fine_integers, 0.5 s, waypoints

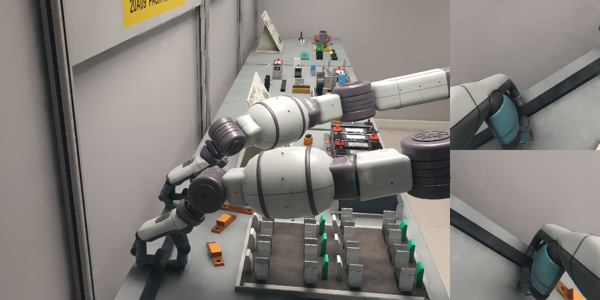R 1040 99 -18, 3 0 -100, 100 -2 3, 12, tips 24 34 132, 26 79 134, 8 54 92. L 1047 396 -17, 3 0 -100, -100 3 -3, 12, tips 24 -35 133, 26 -81 135, 8 -55 93. Base. Camera 814 1405 660, 8 -93 -35, -100 -8 0
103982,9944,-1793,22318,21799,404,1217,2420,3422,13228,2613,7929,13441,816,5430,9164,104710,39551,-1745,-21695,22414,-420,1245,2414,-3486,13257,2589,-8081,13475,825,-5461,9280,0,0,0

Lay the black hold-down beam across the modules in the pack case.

104062,9942,-2279,22323,21797,367,0,2524,4388,13008,2800,6901,13122,876,5374,8369,104794,39560,-1979,-21699,22421,-394,0,2515,-4363,12948,2820,-6892,13058,830,-5433,8447,3,1,0
